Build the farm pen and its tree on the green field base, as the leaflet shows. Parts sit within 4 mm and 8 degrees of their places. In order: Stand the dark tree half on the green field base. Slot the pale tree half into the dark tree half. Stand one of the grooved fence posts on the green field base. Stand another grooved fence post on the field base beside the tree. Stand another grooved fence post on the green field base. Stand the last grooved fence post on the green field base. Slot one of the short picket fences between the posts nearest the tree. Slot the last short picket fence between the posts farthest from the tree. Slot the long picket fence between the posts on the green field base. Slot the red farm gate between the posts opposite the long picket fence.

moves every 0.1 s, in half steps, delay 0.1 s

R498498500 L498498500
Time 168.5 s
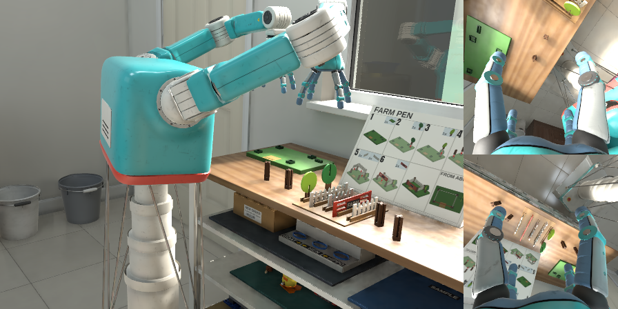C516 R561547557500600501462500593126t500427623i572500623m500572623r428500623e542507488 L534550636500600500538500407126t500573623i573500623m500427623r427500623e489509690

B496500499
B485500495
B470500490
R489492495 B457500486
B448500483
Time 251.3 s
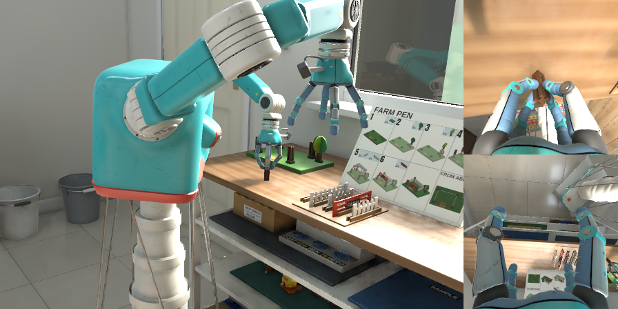C516 R550547486500600500503500600126t500427623i572500623m500572623r428500623e505507431 L533619644496598481599502486013t500513623i513500623m500487623r487500623e489535701

Lt500477484i469500476m500530476
Lt500483489i477500484m500523485r522500486
Lt500484491i478500486m500521487r521500488
hold
Lt500484490r521500487
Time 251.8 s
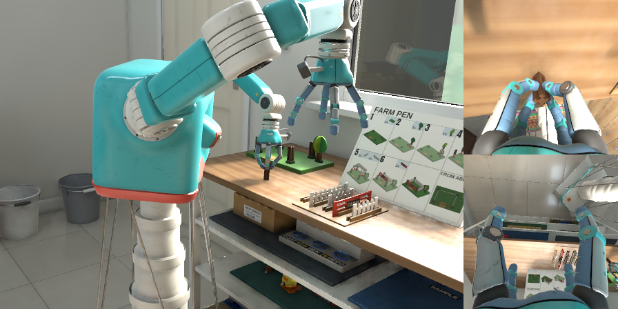C516 R550547486500600500503500600126t500427623i572500623m500572623r428500623e505507431 L533619644496598481599502486011t500512623i512500623m500488622r488500622e489535701

hold
L500496500
L500486502
L501476508500498500500
L502466522502490502500
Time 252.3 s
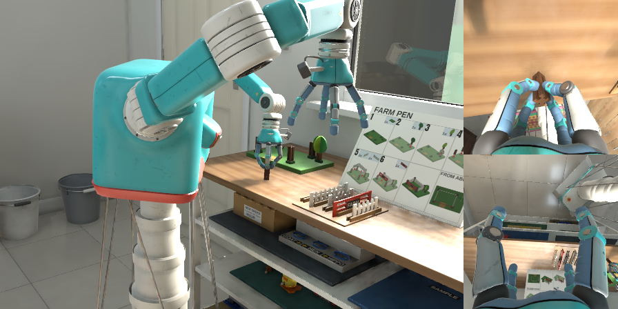C516 R551547486500600500503500600126t500427623i572500623m500572623r428500623e505507431 L534618645496598481599502486011t500512623i512500623m500488622r487500622e489535701

L507462535504478504500
L511470555507462505500
L514484567507450505500
L515492577509442507500
L516496581509438507500
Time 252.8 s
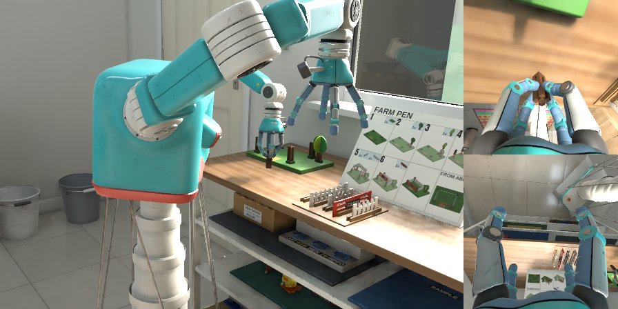C516 R550547486500600500503500600126t500427623i572500623m500572623r428500623e505507431 L536611658498599484598505519011t500512623i512500623m500488622r487500622e481528701

L516496581509436505500
L516496583509436505500
L516494581508436503500
L516494581508436503500
L516494581508438501500
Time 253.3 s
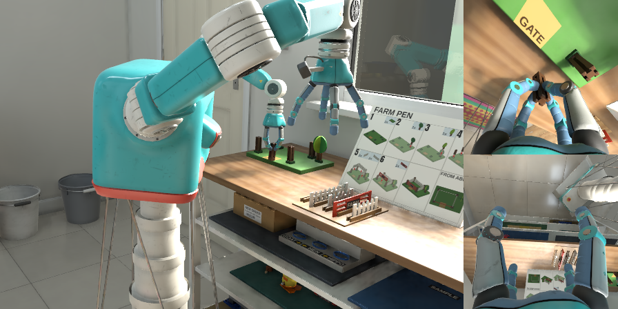C516 R550547486500600500503500600126t500427623i572500623m500572623r428500623e505507431 L540610678500600490574507567011t500512623i512500623m500488622r487500622e478526701

L516496583508438501500
L518494583506436499500
L518494581506436499500
L516496581506438499500
L516496581506436497500
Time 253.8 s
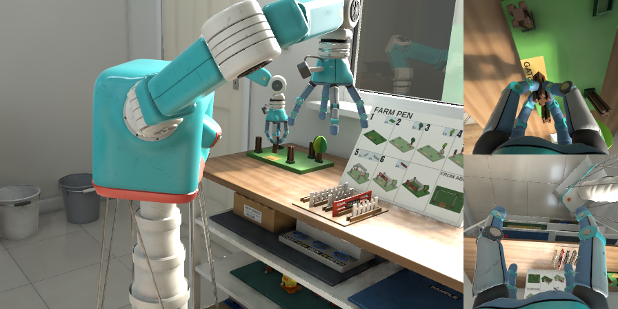C516 R550547486500600500503500600126t500427623i572500623m500572623r428500623e505507431 L545609703503600498517501599011t500512623i512500623m500488622r487500622e478527701

L516494581506436495500
L518494579506438495500
L516494579506440495500e524514500
L515496575504442496500e526512498
L514494563503450494500i478501486r521501487
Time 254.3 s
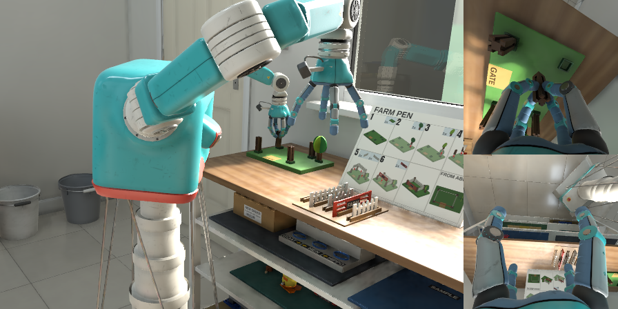C516 R550547486500600500503500600126t500427623i572500623m500572623r428500623e505507431 L549609723505600505464498593011t500512623i512500623m500488622r487500622e482530701

L509496549504460496500i478501486r521501487
L505496534502474498500i478501486r521501487
L504496520502486498500i478501486r521501487
L501496508502494498500t500483490i478501486r521501487
L498498502i478502486r521502487
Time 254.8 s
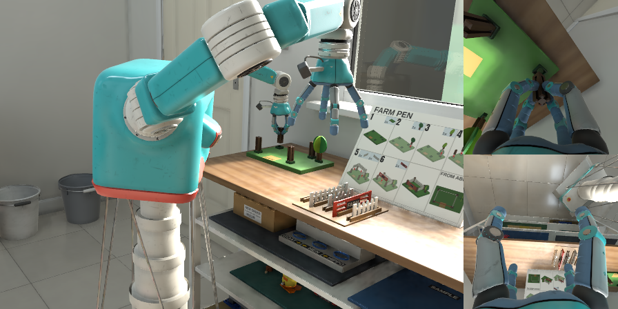C516 R551547486500600500503500600126t500427623i572500623m500572623r428500623e505507431 L552608735506599508436498577011t500512623i512500623m500488622r487500622e486533701

Li478502486r521502487
Li478502486r521502487
Li478502486r521502487
Li478502486r521502487
Li478502486r521502487
Li478502486r521502487
Li478502486r521502487
Li478502486r521502487
Li478502486r521502487
L496504500500500498500i478502486r521502487
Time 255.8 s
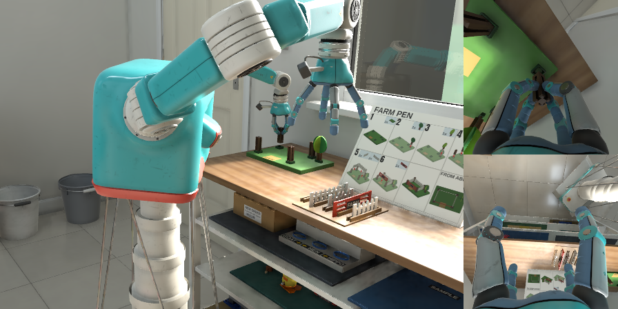C516 R550547486500600500503500600126t500427623i572500623m500572623r428500623e505507431 L552608736507599509436498576011t500512623i512500623m500488622r487500622e486533701

L494512501i478502486r521502487
L496514502500502498500i478502486r521502487
L498514500i478502486r521502487
L498512500500500498500i478502486r521502487
L498512500i478502486r521502487
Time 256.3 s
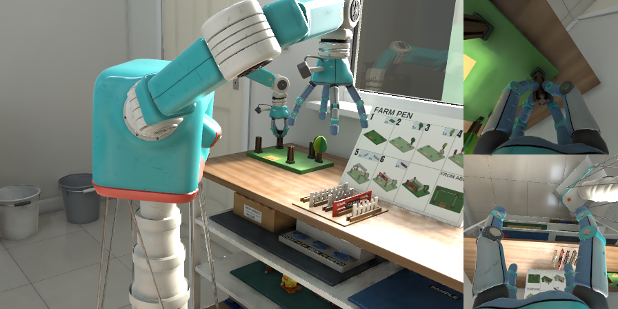C516 R551547486500600500503500600126t500427623i572500623m500572623r428500623e505507431 L551612736508599509436499577011t500512623i512500623m500488622r487500622e486534701

L498510500i478502486r521502487
L500510500i478502486r521502487
Li478502486r521502487
L498500500i478502486r521502487
Lt500482489i476502485m500523486r522502486
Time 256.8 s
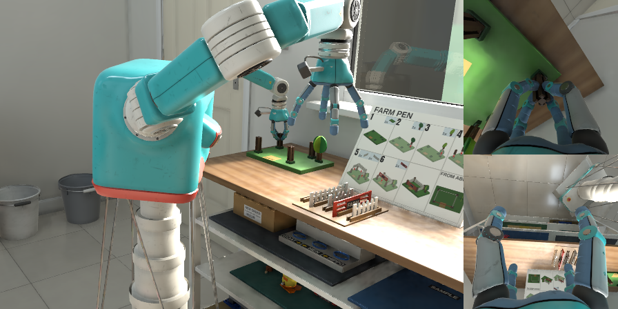C516 R550547486500600500503500600126t500427623i572500623m500572623r428500623e505507431 L551614736509599509436499577011t500512623i512500623m500488622r488500622e487535701

L498498500t500483489i478502486m500521487r521502487
Li478502486r521502487
Li478502486r521502487
Li478502486r521502487
Li478503486r521503487
Lt500487493i483502490m500517491r516502491
Lt500495498i494501497m500506497r506501497
Lt500501500i501500500m500499500r499500500
Lt500502500i502500500m500498500r498500500
Lt500503500i503500500m500497500r497500500
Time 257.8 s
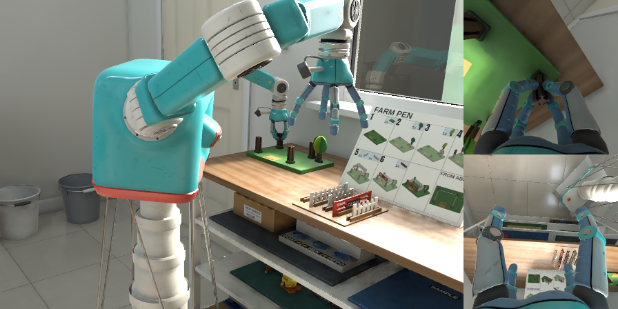C516 R550547486500600500503500600126t500427623i572500623m500572623r428500623e505507431 L551614736509599509436499577015t500514623i514500623m500486623r486500623e486535701

Lt500504500i504500500m500496500r496500500
Lt500506500i506500500m500494500r494500500
Lr496500500
Li503500500m500497500r497500500
hold
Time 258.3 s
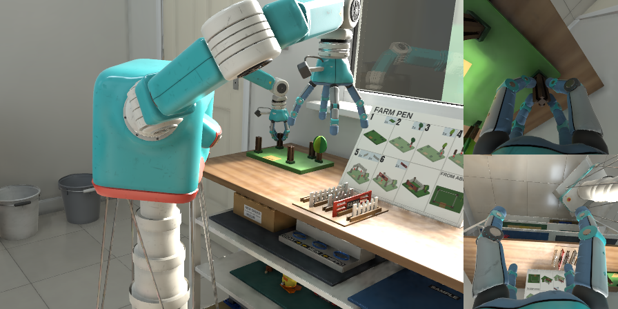C516 R550547486500600500503500600126t500427623i572500623m500572623r428500623e505507431 L551614736509599509436499577027t500520623i520500623m500480623r480500623e486535701

L498494500
L498486498
L498472498
L495456494
L495446490502504500500t500503500i503500500m500497500r497500500
L500456480502516502500
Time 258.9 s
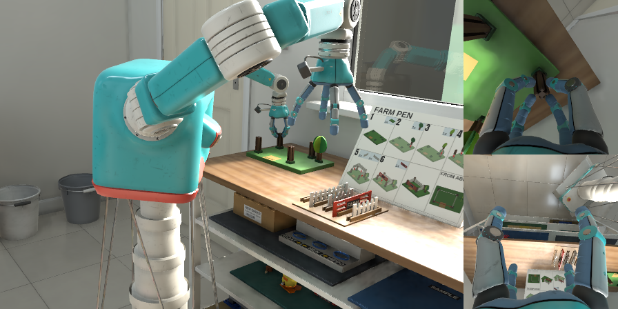C516 R551547486500600500503500600126t500427623i572500623m500572623r428500623e505507431 L550608735509599509436499577028t500521623i520500623m500479623r480500623e483531701

L507476465502530502500i503500500
L513490449504546504500
L514496436506558503500
L515498430506564503500
L517498428506566503500
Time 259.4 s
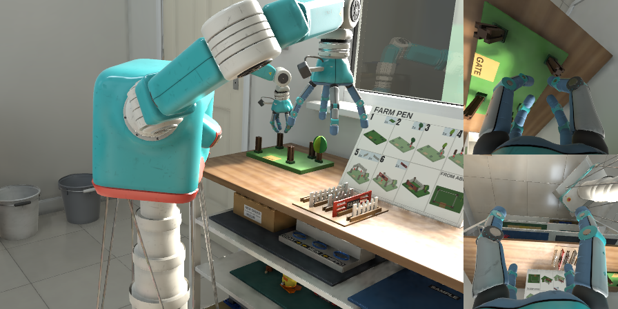C516 R551547486500600500503500600126t500427623i572500623m500572623r428500623e505507431 L553604722509599510470494595034t500523623i524500623m500477623r477500623e482528701

L517498428509568505500
L517498428509568505500
L517498428509566505500
L517500426509566505500
L517500428507564505500
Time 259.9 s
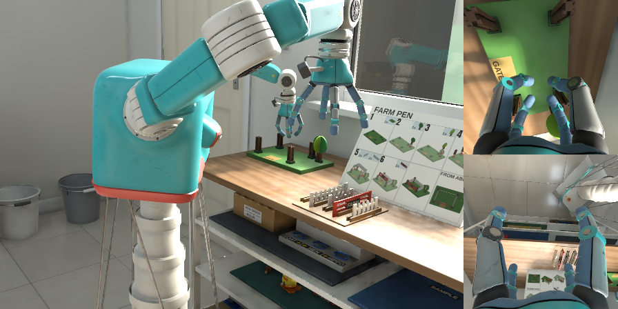C516 R550547486500600500503500600126t500427623i572500623m500572623r428500623e505507431 L559604703511599511533486593034t500524623i524500623m500477623r477500623e485529701

L517498428509566505500
L517498428509566505500
L517498428509566505500e533504491
L517498428509566505500e533508491
L519498426509566505500e539512488
